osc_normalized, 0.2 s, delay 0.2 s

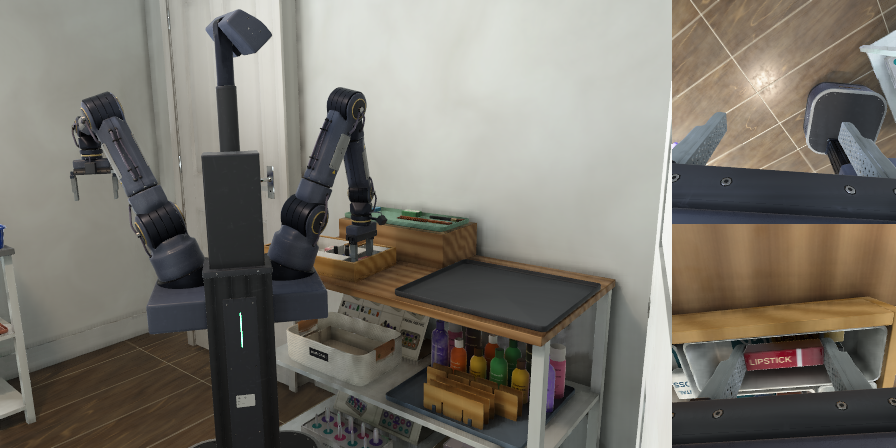R 211 -405 47, 0 0 -100, -65 76 0, 71. L 400 436 275, 0 0 -100, 0 -100 0, 110. Base. Camera -1534 2 552, 96 -18 -21, -19 -98 -2

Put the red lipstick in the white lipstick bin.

[0.000, 0.000, 0.000, 0.000, 0.000, 0.000, -0.56, 0.000, 0.000, 0.000, 0.000, 0.000, 0.000, -1.00, 0.000, 0.000, 0.000]
